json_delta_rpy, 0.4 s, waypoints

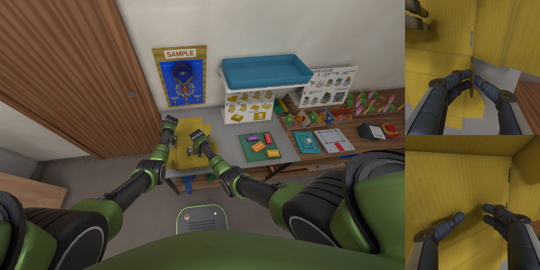R 530 23 806, -1 46 -89, -3 89 46, 31, tips 0 -22 143, 12 26 146, -12 26 146. L 621 164 847, 1 -17 -98, -3 98 -17, 0, tips 0 8 146, 12 -9 147, -12 -9 147. Base. Head -6 57. Camera 98 -6 1726, 54 -5 -84, -10 -99 0

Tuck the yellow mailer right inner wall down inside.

{"right": {"position": {"x": -4.6, "y": -1.8, "z": -16.8}, "rotation": {"roll": 0.5, "pitch": 0.6, "yaw": 0.1}, "grip": 0.53, "thumb": {"thumb_x": 0.0, "thumb_y": -35.9, "thumb_z": 3.0}, "index": {"index_x": 0.0, "index_y": 0.5, "index_z": 0.0}, "middle": {"middle_x": 0.0, "middle_y": 0.5, "middle_z": -0.1}}, "left": {"position": {"x": -33.0, "y": -15.2, "z": 0.6}, "thumb": {"thumb_x": 0.0, "thumb_y": -30.5, "thumb_z": -21.0}, "index": {"index_x": 0.0, "index_y": 23.0, "index_z": -13.7}, "middle": {"middle_x": 0.0, "middle_y": 23.0, "middle_z": -14.0}}, "base": {"forward": 0.0, "left": -0.1, "turn_left": 0.0}, "head": {"pan": 0.2, "tilt": 0.0}}
